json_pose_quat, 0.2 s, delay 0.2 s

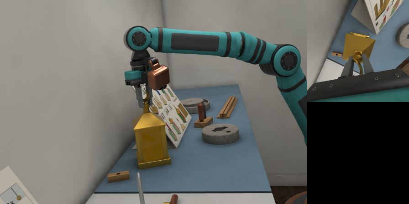R 594 580 220, 0 0 -100, -38 -92 0, 26. Camera -48 1392 445, 58 -78 -21, -81 -57 -13
{"arm": {"position": [0.594, 0.580, 0.220], "rotation": [0.002, -0.981, 0.195, -0.001], "gripper": 0.026}}

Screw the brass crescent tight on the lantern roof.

{"arm": {"position": [0.594, 0.579, 0.220], "rotation": [0.001, -0.894, 0.448, -0.002], "gripper": 0.000}}
